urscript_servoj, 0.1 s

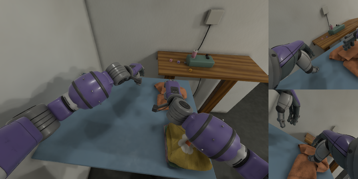R joints 51 31 -55 103 -22 -57 73, 583 -98 74, 53 2 -85, 85 -3 53, 39, tips 15 20 124, 21 74 125, 4 74 125, -13 74 122. L joints 65 26 -52 89 22 -48 46, 630 42 103, 26 -25 -93, -94 17 -31, 43, tips 15 -18 124, 21 -76 126, 4 -76 125, -13 -76 122. Torso joints 459. Base. Head 8 48. Camera 152 11 544, 66 9 -74, 14 -99 0
servoj([0.8846, 0.5426, -0.9593, 1.7895, -0.3854, -1.0013, 1.2735]) # right
rq_move(153) # right
set_thumb([0.015, 0.020, 0.124]) # right
set_index([0.021, 0.074, 0.125]) # right
set_middle([0.004, 0.074, 0.125]) # right
set_ring([-0.013, 0.074, 0.122]) # right
servoj([1.1420, 0.4610, -0.9062, 1.5563, 0.3789, -0.8416, 0.7945]) # left
rq_move(140) # left
set_thumb([0.015, -0.018, 0.124]) # left
set_index([0.021, -0.076, 0.126]) # left
set_middle([0.004, -0.076, 0.125]) # left
set_ring([-0.013, -0.076, 0.122]) # left
set_torso([0.459])
set_base([0.000, 0.000, 0.0000])
set_head([0.1388, 0.8362])

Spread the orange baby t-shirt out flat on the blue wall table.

servoj([0.8596, 0.4809, -0.9709, 1.7224, -0.5148, -1.0029, 1.3151]) # right
rq_move(152) # right
set_middle([0.004, 0.075, 0.125]) # right
set_thumb([0.015, -0.017, 0.124]) # left
set_index([0.021, -0.077, 0.126]) # left
set_middle([0.004, -0.076, 0.126]) # left
